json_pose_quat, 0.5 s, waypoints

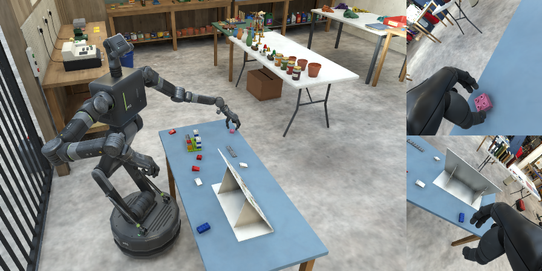R 420 -419 367, 0 0 -100, 82 58 0, 48, tips 14 15 124, 24 78 125, 6 78 125, -10 40 66, -22 39 60. L 481 576 42, 0 0 -100, -99 -13 0, 45, tips 15 -17 124, 23 -77 126, 6 -77 125, -10 -40 66, -21 -39 60. Base. Camera 1087 -1237 1260, -35 75 -56, 91 41 -3
{"right": {"position": [0.420, -0.419, 0.367], "rotation": [0.000, -0.460, -0.888, 0.000], "gripper": 0.048, "thumb": [0.014, 0.015, 0.124], "index": [0.024, 0.078, 0.125], "middle": [0.006, 0.078, 0.125], "ring": [-0.010, 0.040, 0.066], "little": [-0.022, 0.039, 0.060]}, "left": {"position": [0.481, 0.576, 0.042], "rotation": [0.000, 0.752, -0.659, 0.002], "gripper": 0.045, "thumb": [0.015, -0.017, 0.124], "index": [0.023, -0.077, 0.126], "middle": [0.006, -0.077, 0.125], "ring": [-0.010, -0.040, 0.066], "little": [-0.021, -0.039, 0.060]}, "base": [0.000, 0.000, 0.000]}

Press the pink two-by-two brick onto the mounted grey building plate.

{"right": {"position": [0.419, -0.419, 0.367], "thumb": [0.015, 0.016, 0.124], "middle": [0.006, 0.077, 0.125], "little": [-0.021, 0.039, 0.060]}, "left": {"position": [0.481, 0.575, 0.021], "rotation": [0.002, 0.753, -0.658, 0.001], "gripper": 0.027, "thumb": [0.015, -0.025, 0.124], "index": [0.023, -0.065, 0.126], "middle": [0.007, -0.067, 0.125], "ring": [-0.010, -0.041, 0.066]}}
